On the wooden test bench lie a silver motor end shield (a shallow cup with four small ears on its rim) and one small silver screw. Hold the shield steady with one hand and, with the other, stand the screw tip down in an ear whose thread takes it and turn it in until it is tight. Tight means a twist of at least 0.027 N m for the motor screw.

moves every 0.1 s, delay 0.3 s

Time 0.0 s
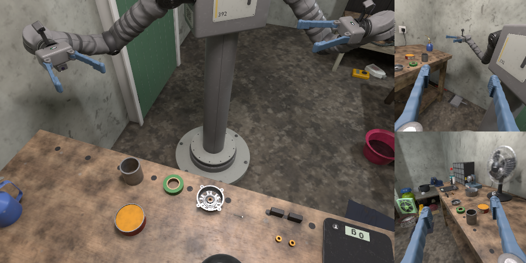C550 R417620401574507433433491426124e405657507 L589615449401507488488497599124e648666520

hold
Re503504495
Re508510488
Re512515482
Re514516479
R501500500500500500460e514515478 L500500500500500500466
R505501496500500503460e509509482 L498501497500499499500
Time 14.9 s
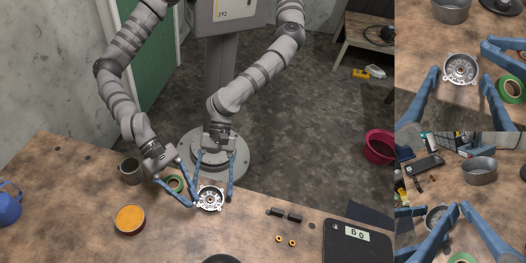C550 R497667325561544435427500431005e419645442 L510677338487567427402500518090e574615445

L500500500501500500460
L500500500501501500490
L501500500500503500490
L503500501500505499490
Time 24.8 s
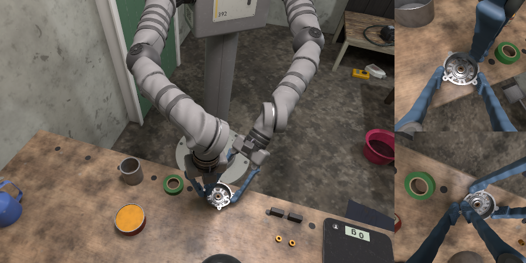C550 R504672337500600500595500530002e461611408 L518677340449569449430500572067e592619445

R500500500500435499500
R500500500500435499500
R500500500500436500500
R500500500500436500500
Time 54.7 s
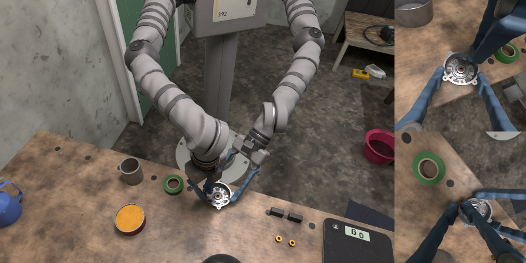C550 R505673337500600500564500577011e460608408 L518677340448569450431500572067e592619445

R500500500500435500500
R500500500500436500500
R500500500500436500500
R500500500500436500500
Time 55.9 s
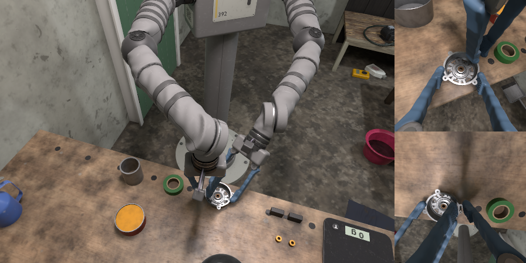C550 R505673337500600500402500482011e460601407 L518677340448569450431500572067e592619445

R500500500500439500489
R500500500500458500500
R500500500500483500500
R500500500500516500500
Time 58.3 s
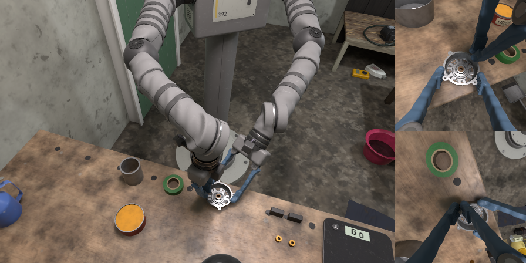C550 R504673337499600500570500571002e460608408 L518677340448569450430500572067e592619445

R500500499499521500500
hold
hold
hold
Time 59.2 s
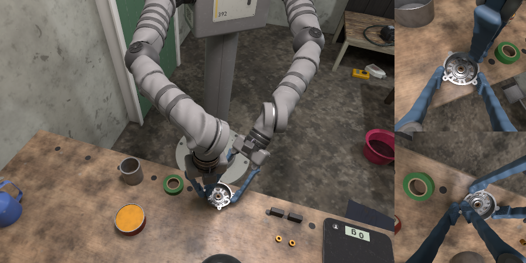C550 R505673337500600500597501523011e460610408 L518677340448569450431500572067e592619445

R500500499500436500500e500495499
R500500500500435500500e500496500
R500500500501435500500
R500500500500436500500
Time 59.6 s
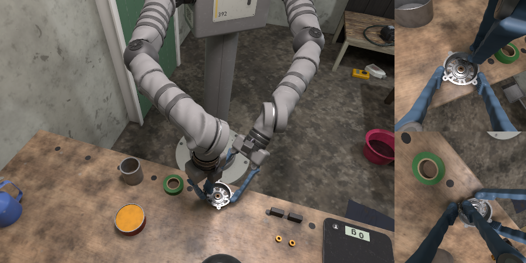C550 R505673337500600499564501577011e460608408 L518677340448569450431500572067e592619445

R500500500500436500500
R500500500500435500500
R500500500500435500500
R500499500500435500500
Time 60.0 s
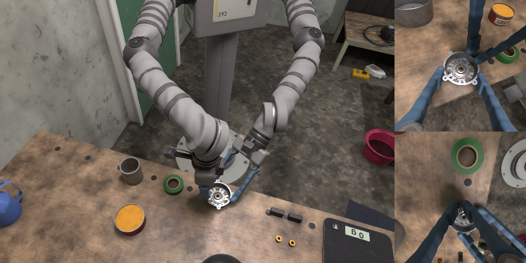C550 R505673337500600500488500599011e460606407 L518677340448569450431500572067e592619445

R500500500500436500500
R500500500500436500500
R500500500500436500500
R500500500500435500500
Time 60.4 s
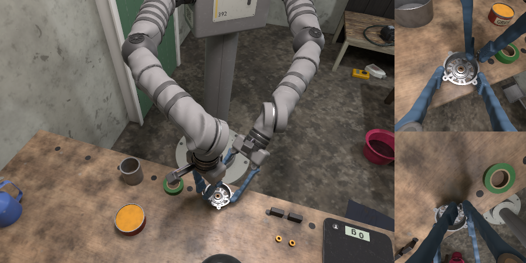C550 R505673337500600500419500559011e460603407 L518677340448569450431500572067e592619445

R500500500500435500500
R500500499500435500500
R500500500500436500500
R500500500500436500500
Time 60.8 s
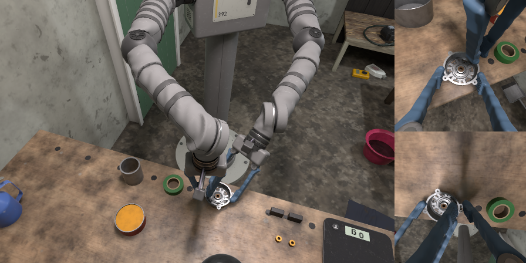C550 R505673337500600500402500481011e460601407 L518677340448569450431500572067e592619445

R500500500500439500489
R500500500500457500500
R500500500500482500500
R500500500501516500500
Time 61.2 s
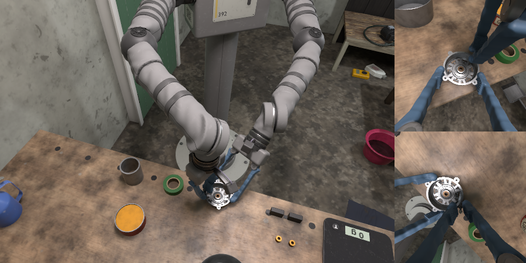C550 R505673337500600500445500416011e460598407 L518677340448569450431500572067e592619445

R500500500501543500500
R500500500500559500500
R500500500500564500500e497509501
R500500500500565500500
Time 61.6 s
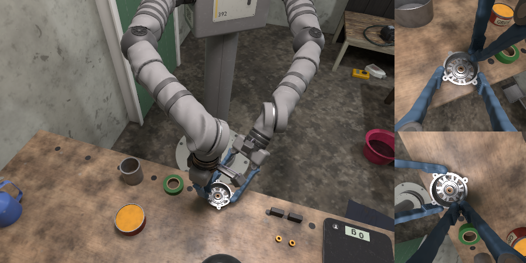C550 R505673337500600501441500420002e461599407 L518677340448569450431500572067e592619445

R501500500500565500500
R501500500500565500500
R501500500500565500500
R500500501500565500500
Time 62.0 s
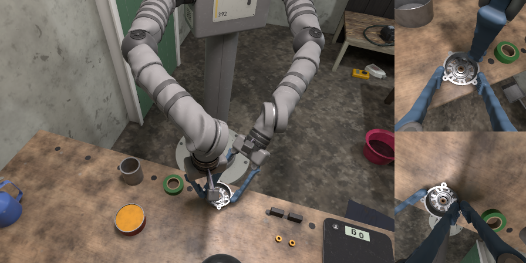C550 R504673337500600500401500488002e460601407 L518677340448569450431500572067e592619445

R500500501500565500500
R501500500500565500500
R501500500500565500500
R501500500500565500500
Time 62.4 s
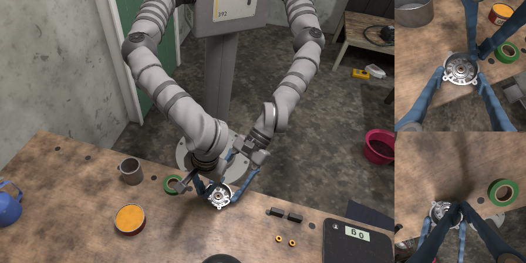C550 R504673337500600500424500565002e459603407 L518677340448569450431500572067e592619445

R501500500500565500500
R501500500500565500500
R501500500500564499500
R501500500500564499500
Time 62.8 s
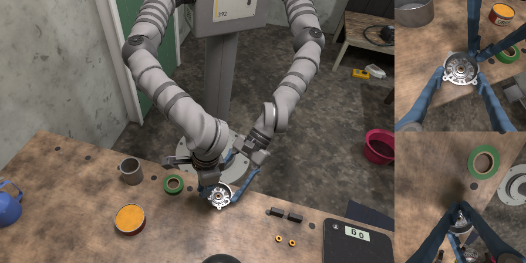C550 R504673337500600500495500600002e459605407 L518677340448569450430500572067e592619445

R501500500500565500500
R501500500500565500500
R501500500500561500500e503511501
R500500500500542500500
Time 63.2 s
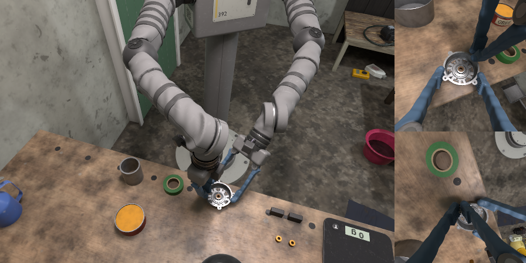C550 R504673337500600500570500572002e460608408 L518677340448569449430500572067e592619445

hold
R500500499500506500500
hold
hold
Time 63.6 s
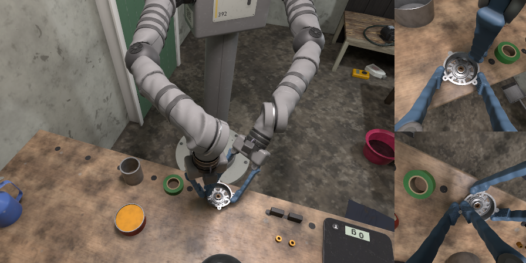C550 R505673337500600500597500523002e461611408 L518677340448569450430500572067e592619445

R500500499500499500510
R500500500500495500505
R500500500500476500500
R500500499500455500500
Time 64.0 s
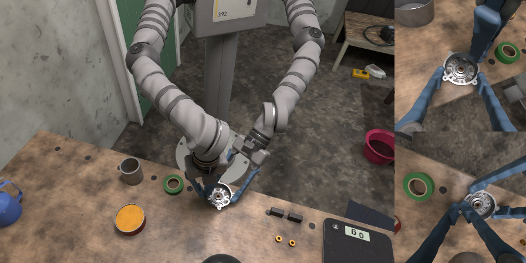C550 R505673337500600500598500521002e461611408 L518677340449569449430500572067e592619445

R500500499500441500500
R500500500500436500500
R500500500500435500500
R500500500500435500500
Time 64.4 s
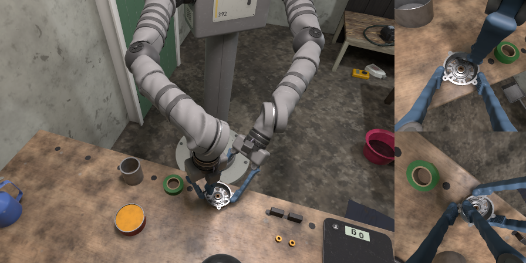C550 R505673337500600500578500562011e461609408 L518677340448569450431500572067e592619445

R500500500500436500500
R500499500500436500500
R500500500500436500500
R500500500500435500500
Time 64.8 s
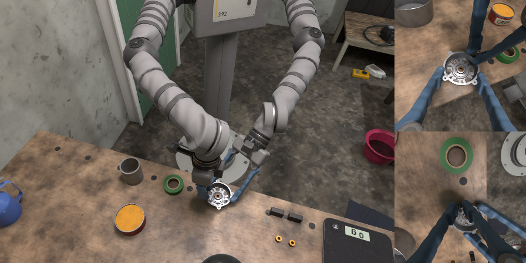C550 R505673337500600500508500600011e460606407 L518677340448569450431500572067e592619445

R500500500500435500500
R500500500500435500500
R500500500500436500500
R499500499500436500500
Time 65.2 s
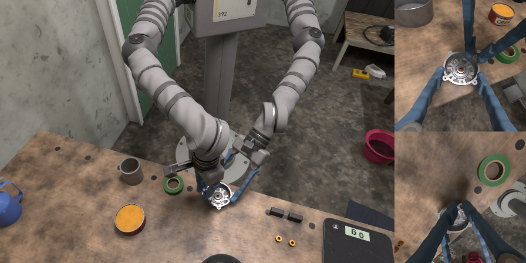C550 R505673337500600500433500574011e460603407 L518677340448569450431500572067e592619445

R499500500500436500500
R500500500500435500500
R501499500500435500500
R500500500500435500500
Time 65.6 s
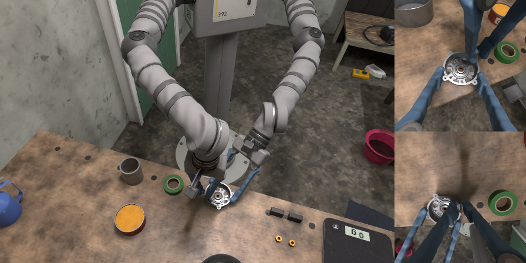C550 R505673337500600500400500502011e460601407 L518677340448569450431500572067e592619445

R500500500501436500500
R500500500501439500489
R500500499500458500500
R500500500500482500500
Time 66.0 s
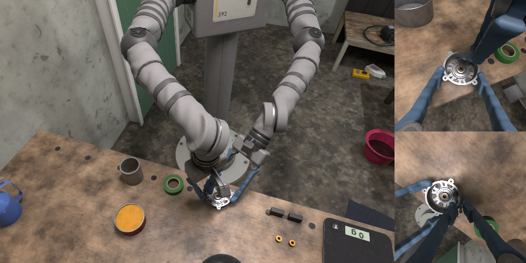C550 R505673337500600500430500428011e460599407 L518677340448569450431500572067e592619445

R500500500500516500500
R500500500500543500500e498507500
R500500500500559500500
R500500500500564500500
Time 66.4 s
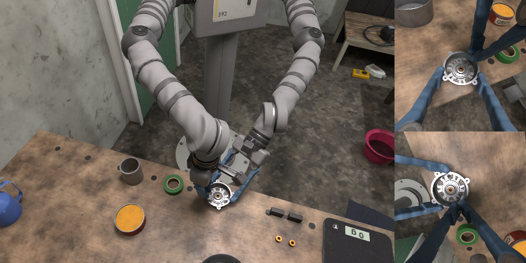C550 R505673337500600500454500411002e461598407 L518677340448569450431500572067e592619445

R500500500500565500500
R500500500500565500500
R500500500500565500500
R501500500500565500500
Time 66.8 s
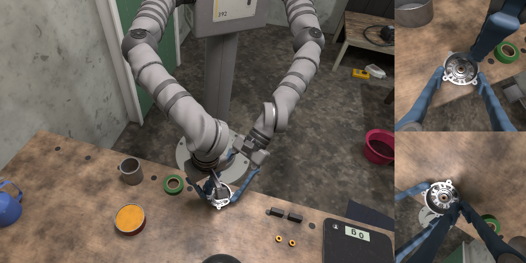C550 R505673337500600500405500468002e460601407 L518677340448569450431500572067e592619445

R501500501500565500500
R501500501500565500500
R501500501500565500500
R501500500500565500500
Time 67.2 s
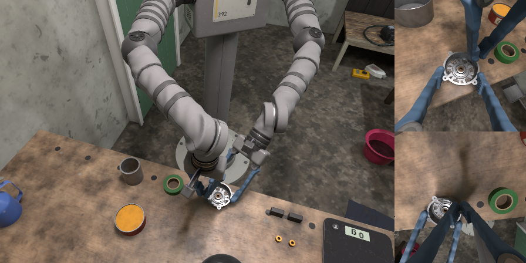C550 R504673337500600500412500548002e460602407 L518677340448569450431500572067e592619445

R501500500500565500500
R501500500500565500500
R501500500500564499500
R501500500500564499500
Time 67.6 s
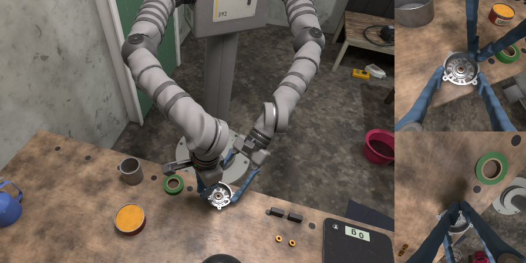C550 R504673337500600499475500597002e459605407 L518677340448569450430500572067e592619445

R501500500500565499500e502511501
R501500500500565500500
R501500500500565500500
R501500500500561500500
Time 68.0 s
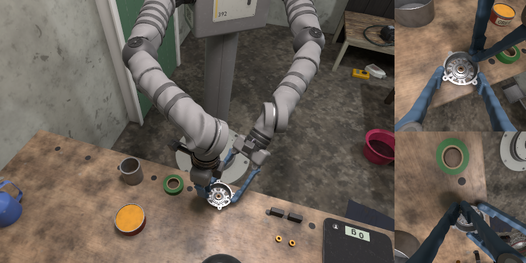C550 R504673337500600499554500584002e459607408 L518677340448569449430500572067e592619445

R500500499500542500500
hold
R500500499500506500500
hold
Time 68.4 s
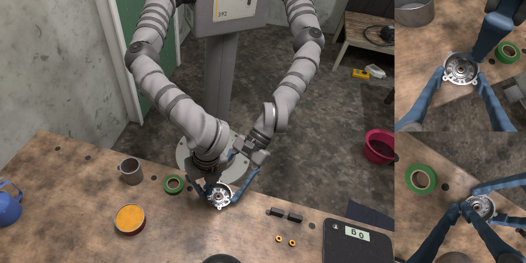C550 R505673337500600500596501527002e460610408 L518677340448569449430500572067e592619445

hold
R500500500500499500510
R500500500500495500505
R500500499500476500500
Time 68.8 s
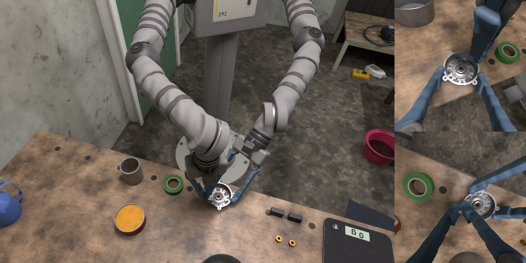C550 R505673337499600500598501521002e461610408 L518677340449569449430500572067e592619445

R500500499500455500500
R500500500500441500500
R500500500500436500500
R500500500500435500500
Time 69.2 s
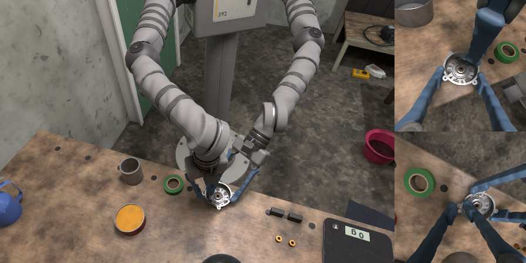C550 R505673337499600500589501546013e461609408 L518677340448569450431500572067e592619445

R500500500500435500500
R500500500500436500500
R500500500500436500500
R500500500501436500500
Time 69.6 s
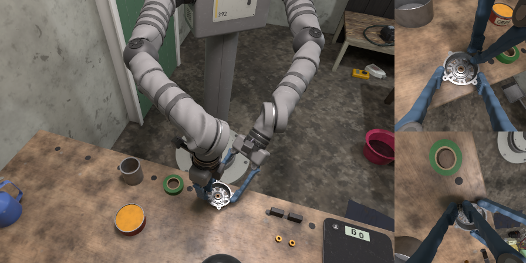C550 R505673337500600499528501596011e460607408 L518677340448569450431500572067e592619445

R500500500500435500500
R500500500500435500500
R500500500500435500500
R500499499500436500500
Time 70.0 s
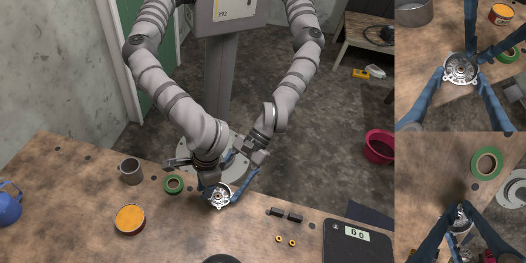C550 R505673337500600500449500586011e460604407 L518677340448569450431500572067e592619445

R500500500500436500500
R500500500500436500500
R500500500500435500500
R500499500500435500500
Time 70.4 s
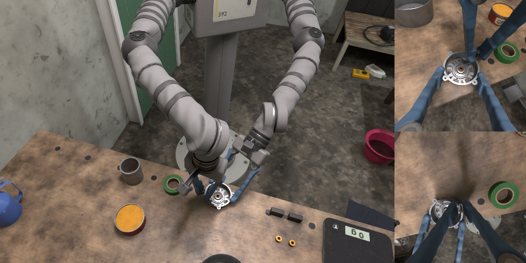C550 R505673337500600500402500522011e460601407 L518677340448569450431500572067e592619445

R500500500500435500500
R500500500500435500500
R500500500500439500489
R500500500500458500500
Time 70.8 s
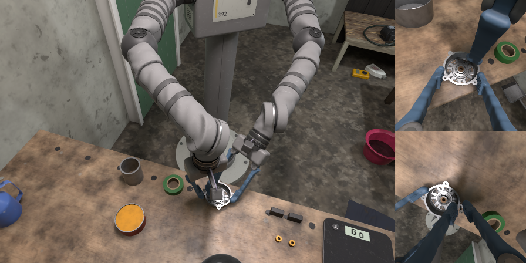C550 R505673337500600500417500444011e460599407 L518677340448569450431500572067e592619445

R500501500500483500500
R500500500501517500500e500505500
R500500500501543500500
R500500500500559500500
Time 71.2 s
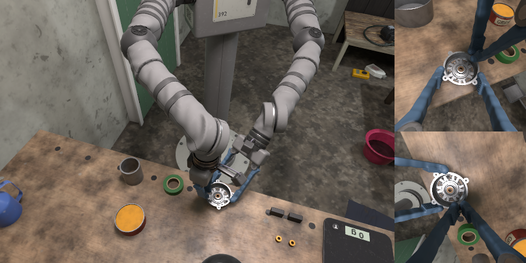C550 R505673337500600500460500408002e460598407 L518677340448569450431500572067e592619445

R500500500500564500500
R500500500500565500500
R500500500500565500500
R501500500500565500500
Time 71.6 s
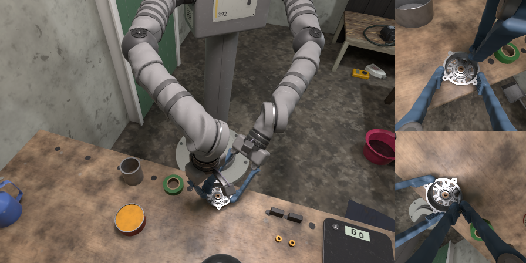C550 R505673337500600500414500450002e460600407 L518677340448569450431500572067e592619445

R501500501500564500500
R501500501500564500500
R501500501500565500500
R501500500500565500500
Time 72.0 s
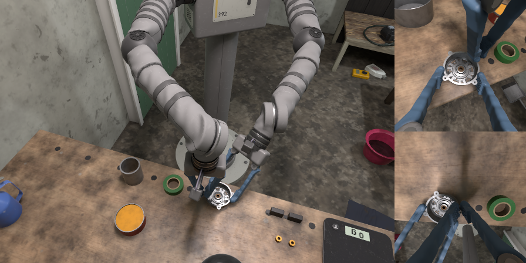C550 R504673337500600500404500529002e460602407 L518677340448569450431500572067e592619445

R501500500500565500500
R501500500500565500500
R501500500500565500500
R501500500500565499500e501511501
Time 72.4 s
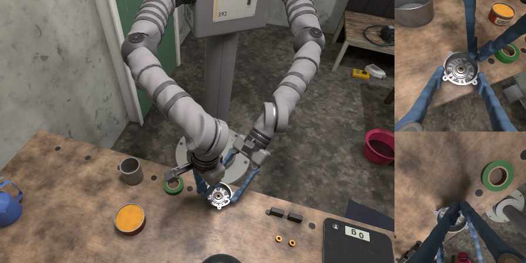C550 R504673337500600500456500590002e459604407 L518677340448569450431500572067e592619445

R501500500500564499500
R501500500500565499500
R501500500500565500500
R501500500500565500500
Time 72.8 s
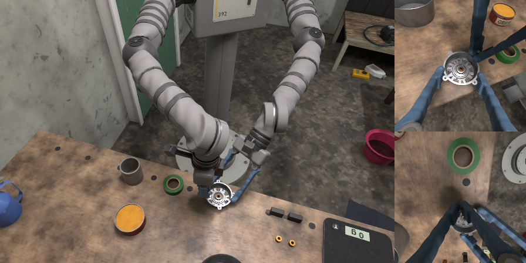C550 R504673337500600500535500594002e459607408 L518677340448569450430500572067e592619445

R501500500500561500500
R500500499500542500500
R500500499
R500500499500506500500
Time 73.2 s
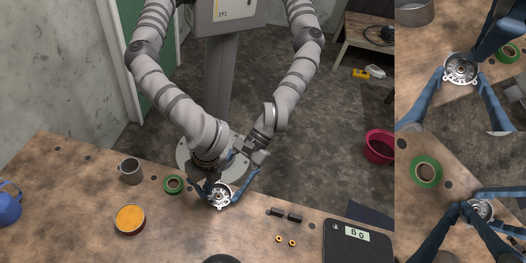C550 R505673337500600500592501539002e460610408 L518677340448569449430500572067e592619445

hold
hold
R500500500500499500510
R500500500500495500505
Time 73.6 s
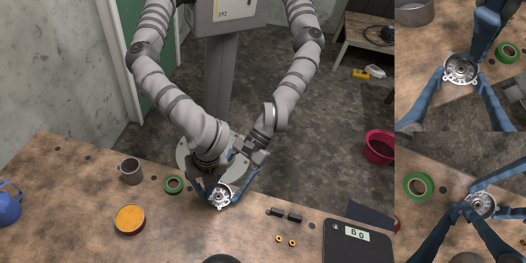C550 R505673337500600500598500521002e461610408 L518677340449569449430500572067e592619445

R500500499500476500500
R500500499500455500500
R500500500500441500500
R500500500500436500500
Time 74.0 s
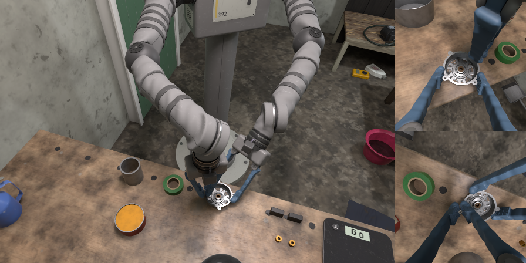C550 R505673337500600500595500530011e461610408 L518677340448569450431500572067e592619445

R500500500500435500500
R500500500500435500500
R500500500500436500500
R500500500500436500500
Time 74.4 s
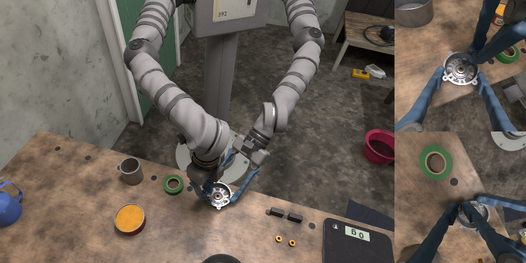C550 R505673337500600500547500588011e460607408 L518677340448569450431500572067e592619445

R500500500500435500500
R500499500500435500500
R500500500500435500500
R500500500500436500500
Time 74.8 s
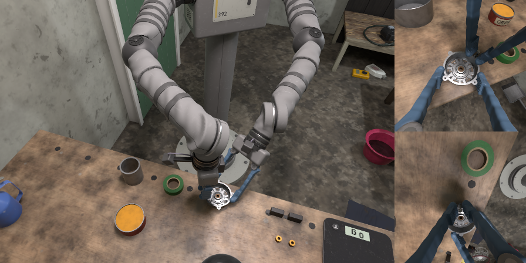C550 R505673337500600500468500595011e459604407 L518677340448569450431500572067e592619445

R500500499500436500500
R500500500500436500500
R500500500500435500500
R500500500500435500500
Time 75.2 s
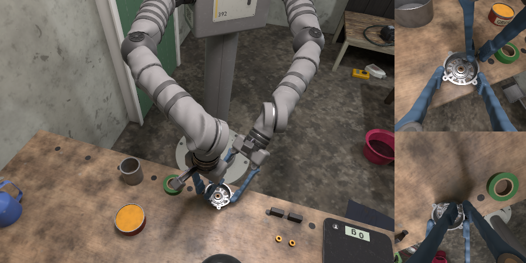C550 R505673337500600500409500542011e460602407 L518677340448569450431500572067e592619445

R500500500500435500500
R500500500500435500500
R500500500500436500500
R500500500500439500489
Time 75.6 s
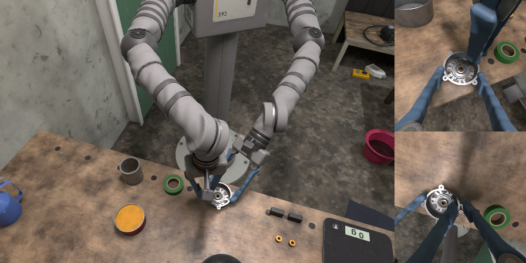C550 R505673337500600500408500462011e460600407 L518677340448569450431500572067e592619445

R500500500500458500500
R500500500500482500500
R500500500500516500500e501505500
R500500500500543500500
